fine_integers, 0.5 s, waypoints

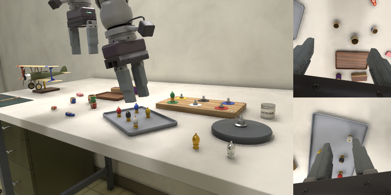R 449 -41 83, 11 -16 -98, -99 -10 -10, 36. L 484 234 189, 0 0 -100, 0 100 0, 94. Camera 103 -427 188, 68 70 -21, 71 -71 -4
44881,-4087,8289,22859,-20743,2946,3620,48443,23444,18858,-1,-31392,10,9400

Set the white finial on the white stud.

43891,-4226,5289,25705,-16074,2812,3620,48498,23478,18915,-2,-31389,-7,9400
